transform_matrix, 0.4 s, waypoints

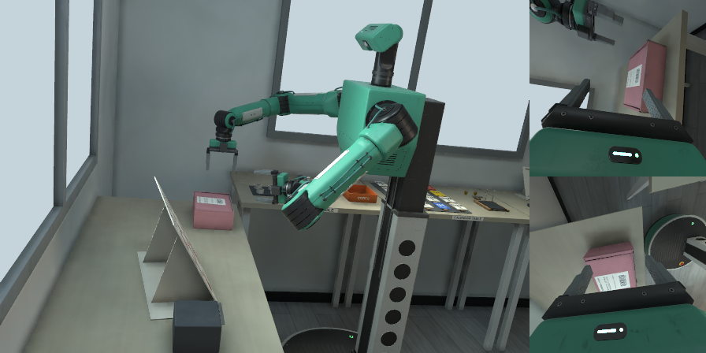R 573 -327 181, -1 5 -100, -100 -3 1, 100. L 432 -125 177, 83 -55 -14, -17 0 -99, 100. Base. Camera 693 1786 737, -14 -96 -26, -99 11 12
right matrix: 0.029 -1.000 -0.009 0.573 -0.998 -0.029 0.051 -0.327 -0.052 0.008 -0.999 0.181; gripper: 0.100
left matrix: -0.538 -0.170 0.826 0.432 -0.838 -0.002 -0.546 -0.125 0.094 -0.985 -0.141 0.177; gripper: 0.100
base: 0.000 0.000 0.000

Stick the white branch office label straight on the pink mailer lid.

right matrix: 0.029 -1.000 -0.009 0.573 -0.998 -0.030 0.051 -0.325 -0.052 0.008 -0.999 0.181
left matrix: -0.538 -0.170 0.826 0.431 -0.838 -0.003 -0.546 -0.125 0.095 -0.985 -0.141 0.177
